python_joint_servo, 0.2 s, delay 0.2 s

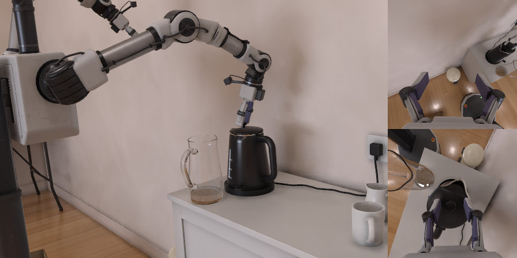R joints 116 13 56 9 -71 51, 667 -315 1048, -14 27 -95, 90 43 -2, 51. L joints 170 8 105 24 -29 132, 599 232 1351, 61 -30 -73, -44 -90 0, 96. Torso joints 742. Camera -404 -1496 1361, 57 79 -20, 80 -60 -7
right.servo_j([2.033, 0.219, 0.983, 0.151, -1.237, 0.881])
right.gripper.move(0.051)
left.servo_j([2.972, 0.148, 1.828, 0.424, -0.512, 2.305])
left.gripper.move(0.096)
torso.move(0.742)

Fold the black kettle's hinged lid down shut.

right.servo_j([2.074, 0.236, 0.863, 0.128, -1.397, 0.902])
